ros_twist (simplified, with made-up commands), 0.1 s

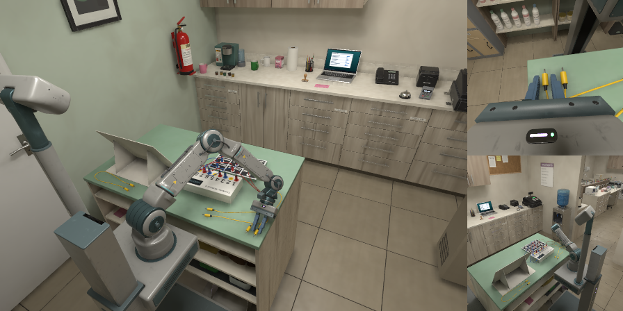R 348 -314 15, -77 3 -64, 4 100 0, 22. Base. Camera -372 -651 996, 70 42 -58, 47 -88 -6

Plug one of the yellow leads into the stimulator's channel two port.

twist: {linear: {x: 0.005, y: 0.006, z: 0.001}, angular: {x: 0.00, y: 0.00, z: 0.00}}
gripper: {position: 0.000}
cmd_vel: {linear: {x: 0.000, y: 0.000}, angular: {z: 0.00}}
